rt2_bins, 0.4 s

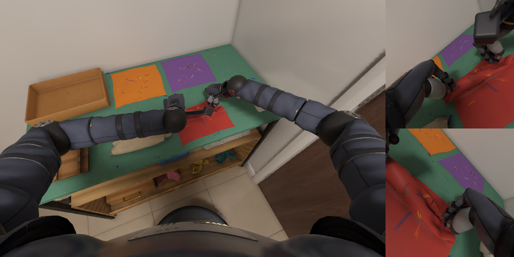R 635 -84 795, 1 1 -100, 84 54 2, 0, tips 16 31 123, 21 44 124, 4 46 125, -12 47 122, -27 49 109. L 540 45 861, 27 -5 -96, -95 -16 -26, 0, tips 12 -44 123, 22 -47 125, 4 -56 124, -12 -47 122, -28 -50 110. Base. Head 0 58. Camera 119 0 1404, 53 0 -85, 0 -100 0

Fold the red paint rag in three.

0 128 128 129 128 128 128 255 128 130 128 128 128 128 128 128 128 128 128 128 128 128 128 128 128 128 128 128 128 255 128 128 128 128 128 128 128 128 128 128 128 128 128 128 128 128 128 128 128 128
